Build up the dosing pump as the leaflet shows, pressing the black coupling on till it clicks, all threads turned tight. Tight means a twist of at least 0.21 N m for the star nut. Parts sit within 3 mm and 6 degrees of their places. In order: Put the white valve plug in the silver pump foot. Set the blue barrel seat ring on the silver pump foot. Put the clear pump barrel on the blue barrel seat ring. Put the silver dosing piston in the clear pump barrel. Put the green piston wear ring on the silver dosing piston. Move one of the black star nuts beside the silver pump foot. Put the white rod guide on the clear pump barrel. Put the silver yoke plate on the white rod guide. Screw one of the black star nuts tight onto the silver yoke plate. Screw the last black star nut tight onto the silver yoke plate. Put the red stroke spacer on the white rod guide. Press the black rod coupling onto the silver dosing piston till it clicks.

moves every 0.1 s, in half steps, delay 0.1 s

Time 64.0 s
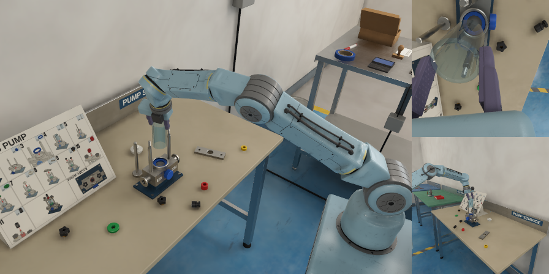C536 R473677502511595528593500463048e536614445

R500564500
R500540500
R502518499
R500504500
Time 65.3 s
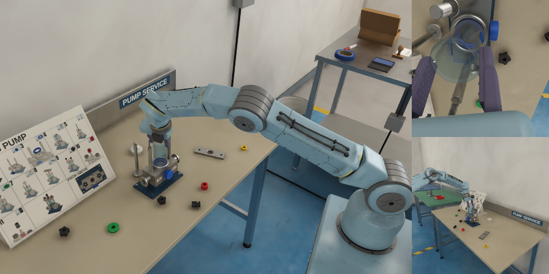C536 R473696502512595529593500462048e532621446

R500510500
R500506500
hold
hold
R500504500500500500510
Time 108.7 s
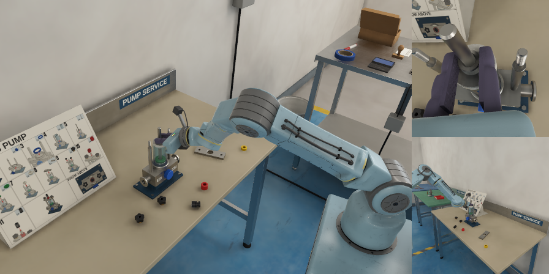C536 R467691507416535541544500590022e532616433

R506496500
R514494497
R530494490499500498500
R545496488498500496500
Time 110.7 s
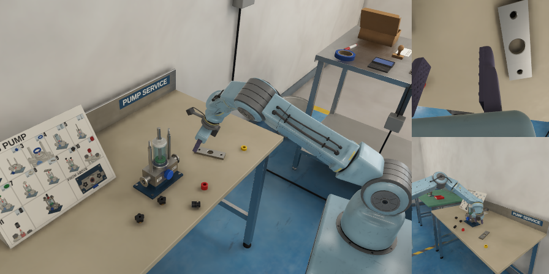C536 R504721542472595512533498594056e539630471

R538542549487496469500
R533538543489498472500
R521528530492498481500
R513520516495500489500
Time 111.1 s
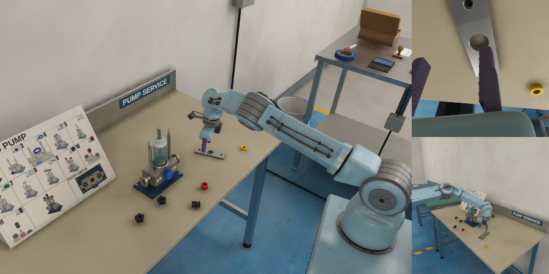C536 R512730553495600502530500595056e543648483

R504508505498500496500
hold
hold
hold
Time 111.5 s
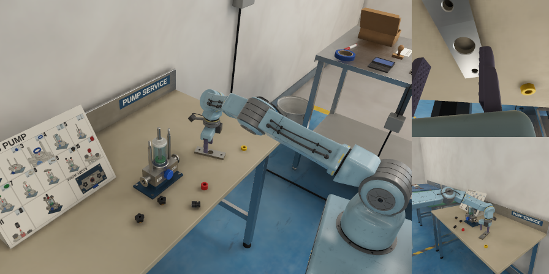C536 R513733555500600500530500595056e545653487

hold
hold
R504510498
R508522499
R510532498
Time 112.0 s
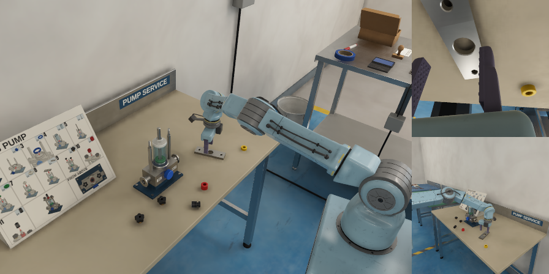C536 R514734555500600500530500595056e545653487

R508536499
R504526498
R501514497500500500473
hold
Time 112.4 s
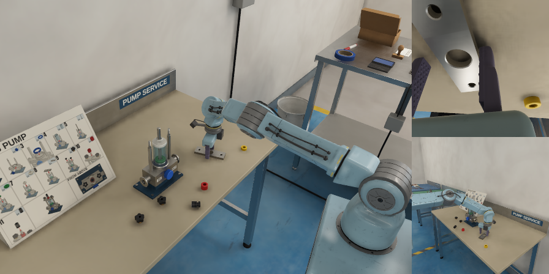C536 R515740555500600500530500595056e545657487

R499502498
hold
hold
hold
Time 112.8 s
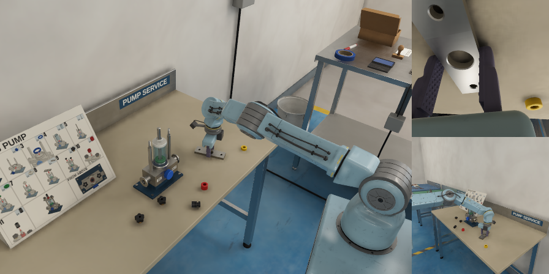C536 R515741555500600500530500595039e545657487

hold
R500490500
R498478501500502500500
R491454493500510500500
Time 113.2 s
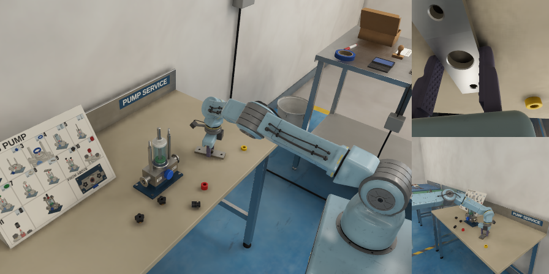C536 R515740555500600500530500595039e545657487

R484434483500522500500
R473418472500536500500
R466414464500546500500
R462410459500550500500
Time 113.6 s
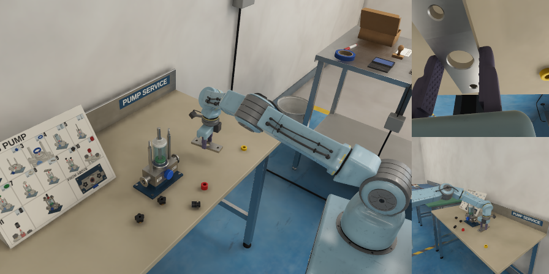C536 R511725550500600500549500587039e542647482

R461412458500550500500
R461410458499552498500
R462412459499552498500
R462412459500552500500
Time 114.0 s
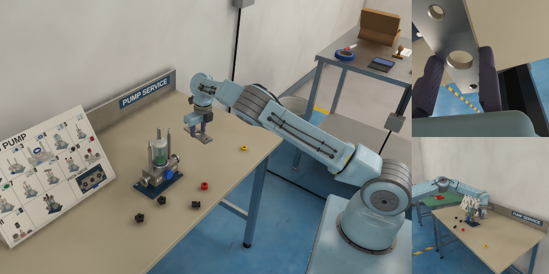C536 R503707541500600500578500562039e539635473

R461410458500552500500
R461410458500552500500
R459410458500554500500
R461414458499554498500
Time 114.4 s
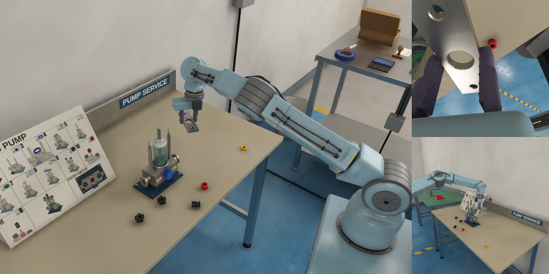C536 R495690533500600500595500533039e538625465

R458418455499554498500
R453436448502552499500
R446456442502552499500
R438476434500552500500
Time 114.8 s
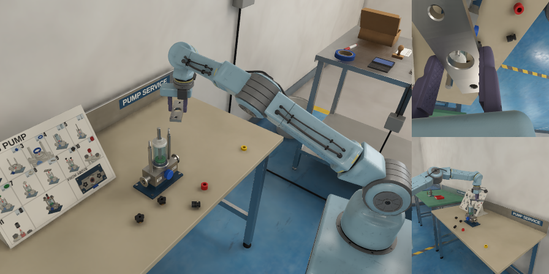C536 R485672521500600500599500489039e538620461

R434490430500554500500
R438504433500550500500
R446512442500546500500
R464516461500536500500
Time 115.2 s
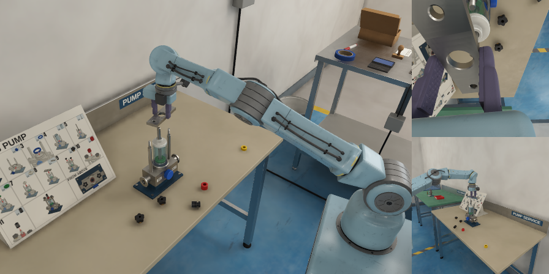C536 R472671507500600500588500452039e535623456

R481514480500524500500
R493508494500512500500
R497502499
hold
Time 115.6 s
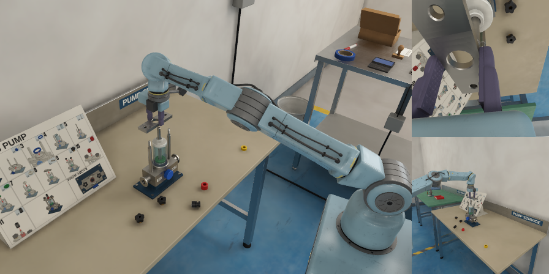C536 R468674503501600500580499439039e533627454

hold
R506500498501500502500
R510504494
R513510490503502503500
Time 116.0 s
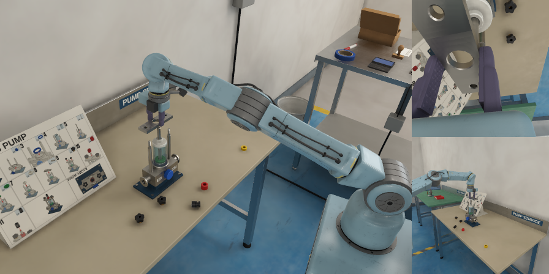C536 R468675502500600500580500439039e533626453

R514518492
R510526492
R503532497
R500534500
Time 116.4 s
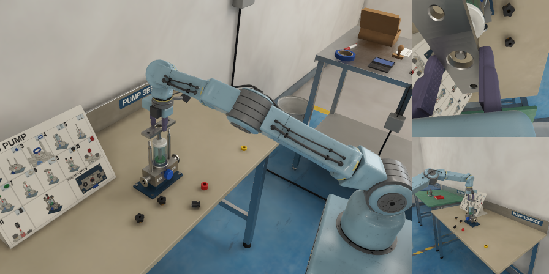C536 R471678500499600501579502439039e532623446

R500526500
R500518500
R500514500
R500508500
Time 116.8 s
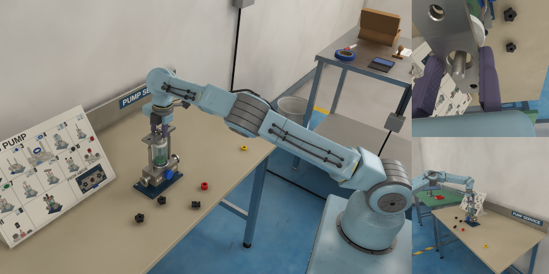C536 R471685501499600501579501439039e530626445

R500506500
hold
hold
hold
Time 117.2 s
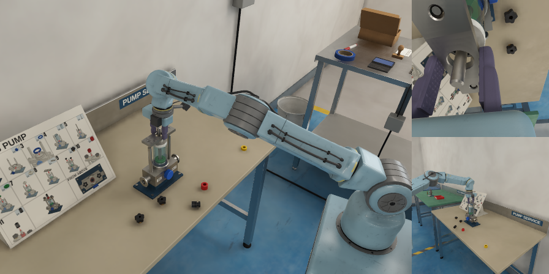C536 R471687501499600501579501439039e530627445

R500506500
R500516500
R499522498
R499520498
R500514500
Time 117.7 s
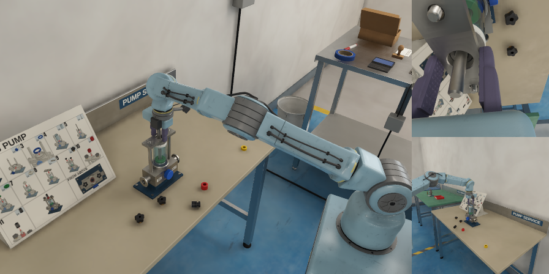C536 R471690501499600501579501439039e529628445

R500510500500500500510
R501504497500500500509
hold
hold
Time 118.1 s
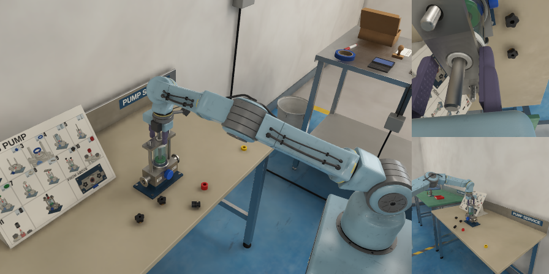C536 R471692500499600501579501439048e529629444

hold
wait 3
R502492499
R502482499
R502462499
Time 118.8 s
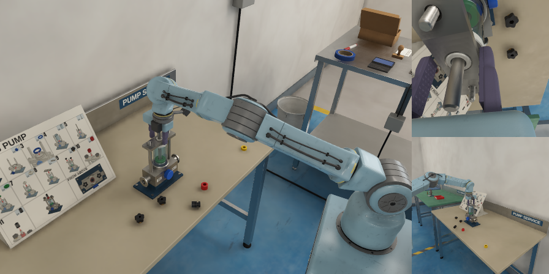C536 R471692500499600501579501439048e529629444

R501444497500498500500
R500436494498488501500
R499444487498472501500
R496464476500450500500
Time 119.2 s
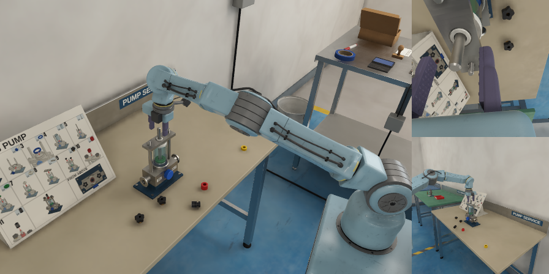C536 R471681499499600501581502442048e531623445

R496484463500428500500
R495498457500414500500
R496502458500408500500
R495504457500408500500
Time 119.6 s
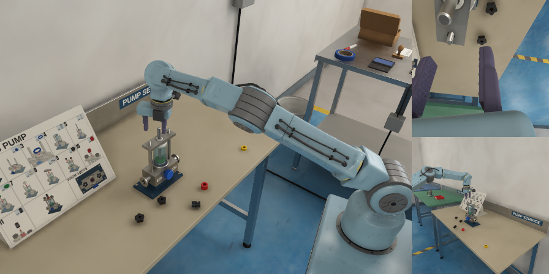C536 R470676493499600500599501487048e532618440

R494506455500406500496
R499510460500406500500
R498518464500408500500
R500528470500406500500
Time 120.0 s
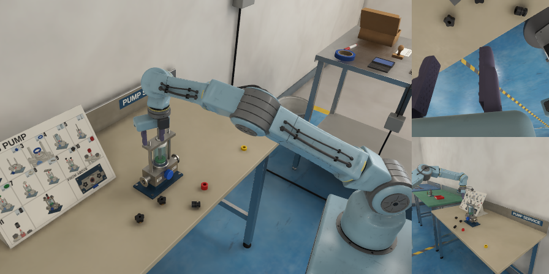C536 R470678483499600500584500554044e532616433

R502538473498406501500
R504542479498408501500
R503542481500410500500
R502544480500410500500
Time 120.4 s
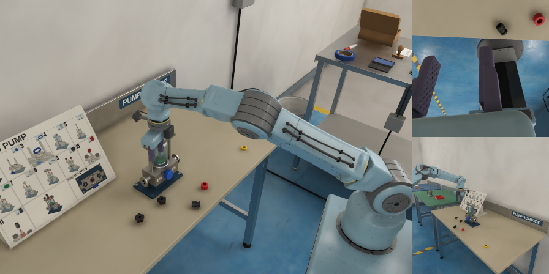C536 R470684478499600500538500592044e532615429

R504546479498408501500
R505546481498406501500
R505546481500406500500
R503548481500406500500
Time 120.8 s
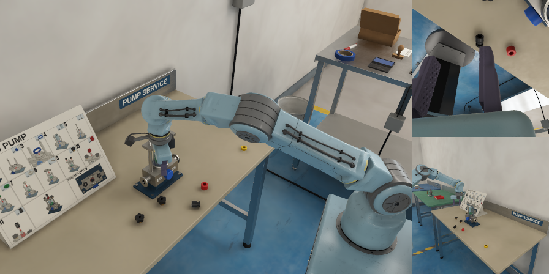C536 R471695473500600500463500593044e531616427

R501548487498408501500
R500552494498408501500
R497554499499408503500
R495554498499406503500
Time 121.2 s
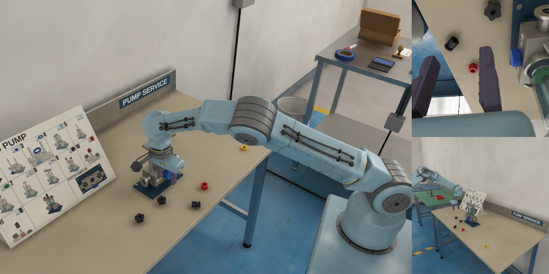C536 R471706470500600500412500547044e530619429

R497554499500404500500
R496554500500408500500
R496554500501412502500
R497552503501424502500
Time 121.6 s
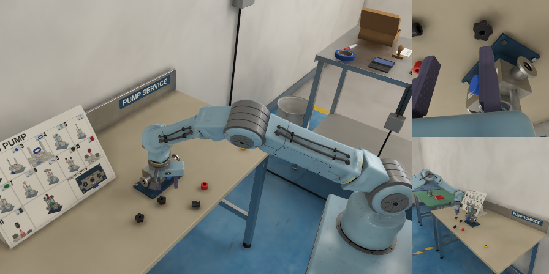C536 R470718470500600500402500479044e528625433

R497546503500440500500
R498536505500462500500
R497524503500478500500
R501512502
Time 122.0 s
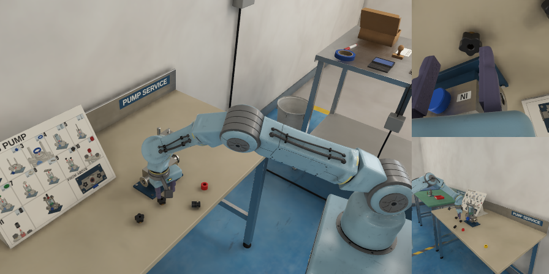C536 R469728471500600500421500438044e527631437

R500504500
hold
hold
R495506504498496501500
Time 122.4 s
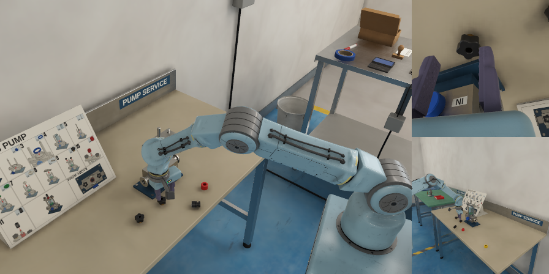C536 R469729471500600500424500435044e526632437

R493514509498492501500
R490524513500490500500
R491530510500488500500
R494532507500492500500
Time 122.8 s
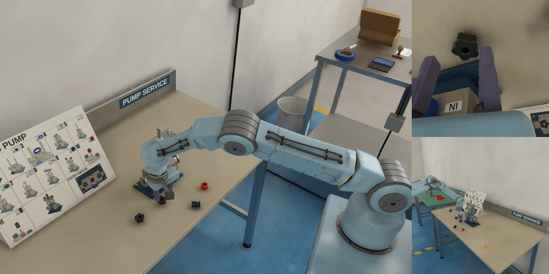C536 R467733473500600500428500431044e526636439

R497528503
R500518500
R500510500500500500475
R501502502
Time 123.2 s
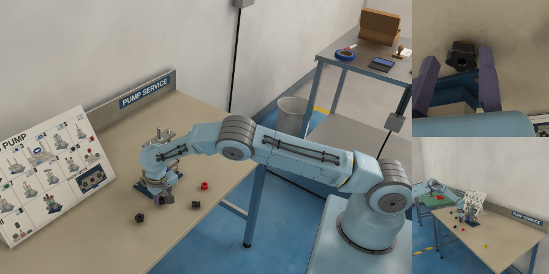C536 R467738474500600500429500429044e525641441

R501500502
hold
hold
hold
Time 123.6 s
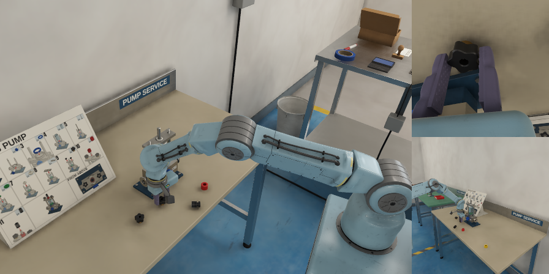C536 R467738474500600500430500429031e525641441

hold
hold
R498490496
R498478494
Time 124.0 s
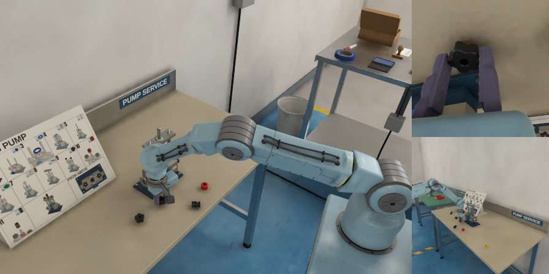C536 R467738474500600500430500429031e525641441

R498458486
R502442478
R501424476
R502418484
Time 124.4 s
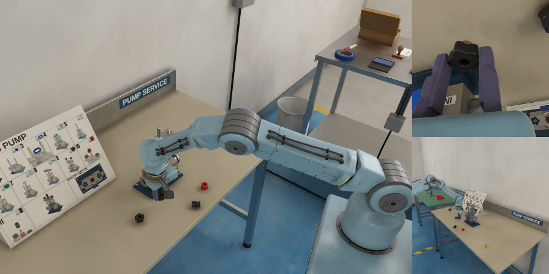C536 R467728470500600500429500429031e526634438

R502410504
R505410522500500500500
R504406535
R504406542
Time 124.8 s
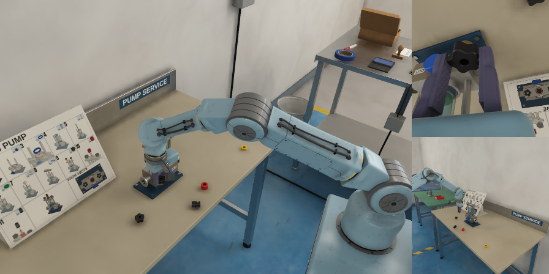C536 R468708472500600500429500429031e530622437

R505404543
R504408542
R505410539
R504412542
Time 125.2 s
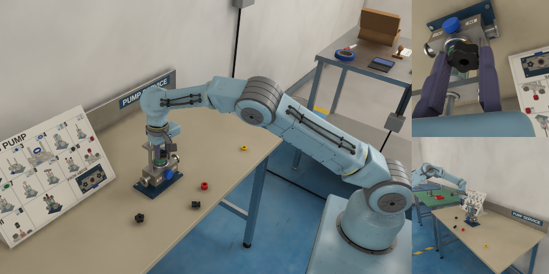C536 R469688481500600500429500429031e535613442

R506422552500498500500
R504438563
R506466578
R508488588
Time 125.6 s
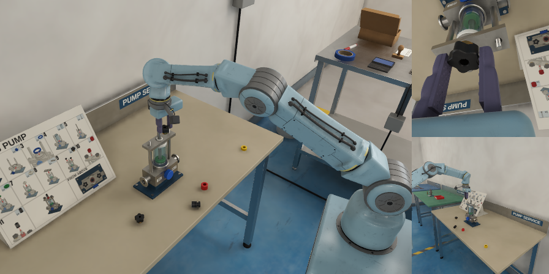C536 R470672493500600500430500429031e539611449

R506508584
R504520568
R501524540
R501520517
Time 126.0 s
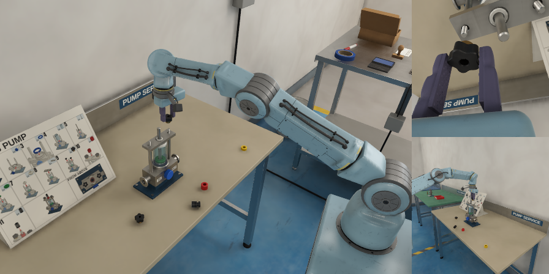C536 R471674509500600500430500429031e539622463

R502512504
hold
hold
hold
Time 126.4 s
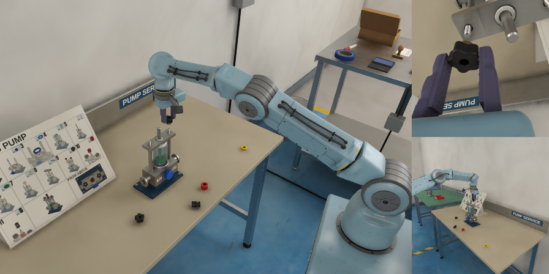C536 R471676510500600500430500429031e538624465

R498506501
R499514503499500498500
R501522502
R501526502499500498500
R500522500
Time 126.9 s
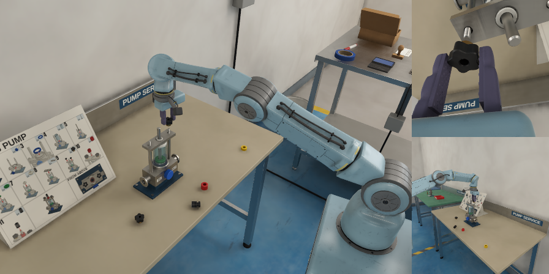C536 R471679511501600500430500429031e538625465

R500518500
R500512500
R500508500
hold
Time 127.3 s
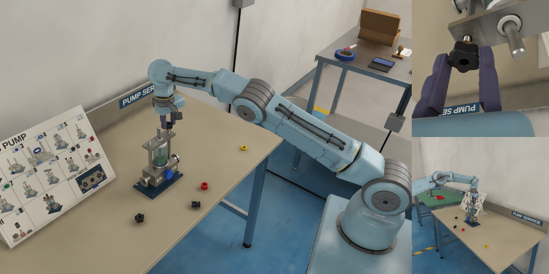C536 R471683511501600500430501429031e537627465

hold
hold
R500504500
R500508500499500498500
R500512500
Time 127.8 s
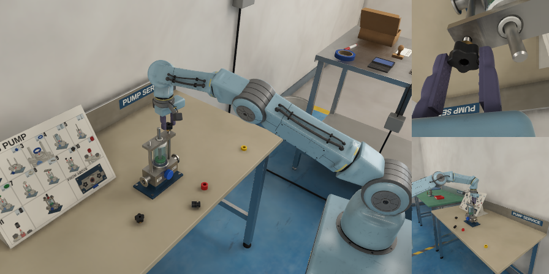C536 R471684511501600500430501429031e537627465

R501510502500506500500
R498504505502540499500e491514495
R496502510502574499500
R496502512502590499500
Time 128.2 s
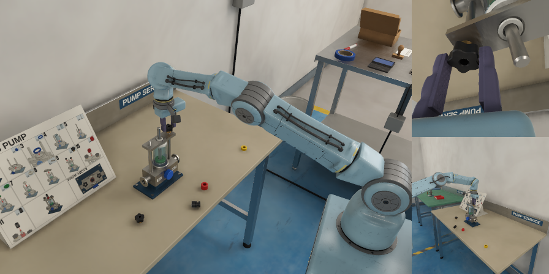C536 R471686511502600499422501438030e536629465

R497502514502596499500
R500502515502600499500
R503502514502604499500
R506502515502608499500
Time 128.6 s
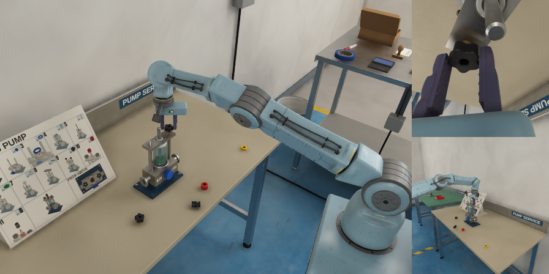C536 R470686513500600498400500502030e536633467

R508502514501610497500
R511502511501612497500
R513502510500614500500
R515502505500612500500
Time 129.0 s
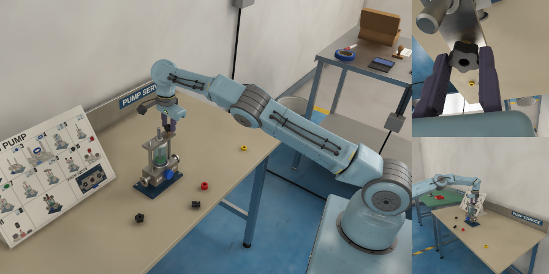C536 R472686516498600499433499574030e536632466

R516502502499614498500
R515502500499612498500
R516502496500612500500
R514502492500612500500
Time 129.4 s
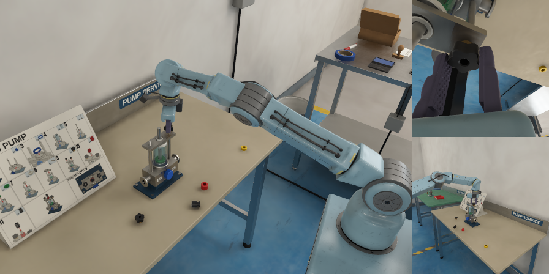C536 R475686517497600501511499599030e535628462

R511502491499608498500
R511502489499606498500
R507502486500606500500
R505502487502602499500
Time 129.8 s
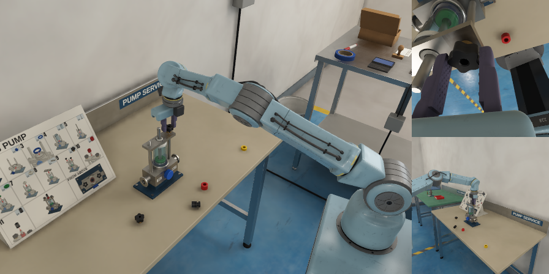C536 R477686516497600503580500560030e534625456

R501502487500598500500
R499502487500598500500
R497502488500596500500
R495502489500594500500e487522484
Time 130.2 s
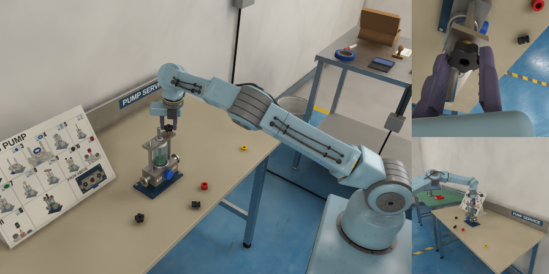C536 R478686513499600504599501489030e532625452

R494502490499592498500e487528488
R490502491502592499500
R491502493502590499500
R490502496500590500500
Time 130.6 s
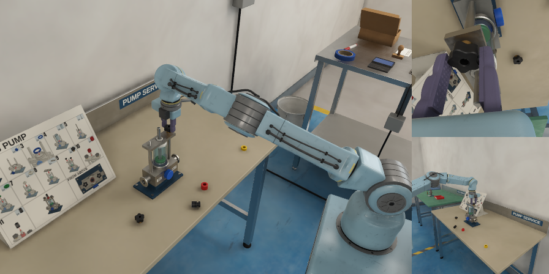C536 R477686510501600504569502428030e530628449

R488502498500588500500
R489502500500578500500
R494502500500546500500
hold
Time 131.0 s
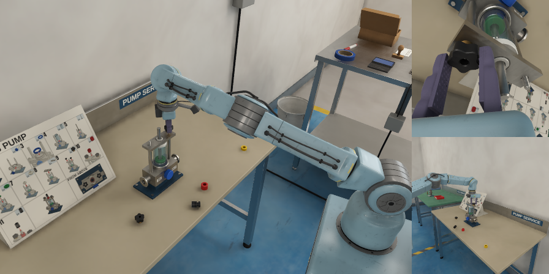C536 R475686509502600502519502402030e530631451

hold
R500502500500500500510
R501502497500494500508
R506502498500462500500
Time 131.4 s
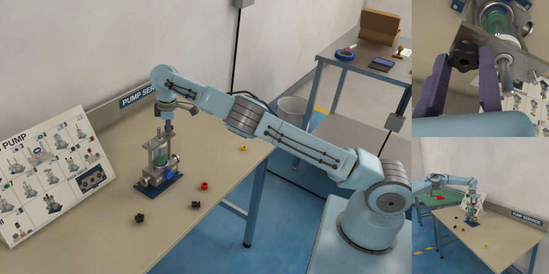C536 R474686509502600502506502400030e530631451

R509500501500430500500
R512498504500414500500
R513498505500410500500
R512498508500408500500
